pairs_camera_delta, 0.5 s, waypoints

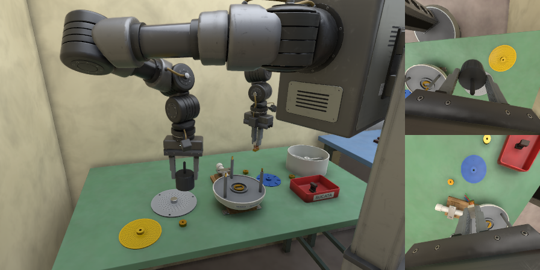R 226 28 1027, 1 94 35, 71 24 -66, 13. L -54 121 750, 0 94 35, -100 -2 7, 57. Base. Camera 596, 0 -94 -35

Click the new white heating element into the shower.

R: position x=-77 y=+24 z=-118 rotation rx=-0.2 ry=+23.6 rz=+9.1 grip=-13 | L: position x=+0 y=+0 z=+0 grip=-10 | base forward=+0 left=+0 turn_left=+0.0
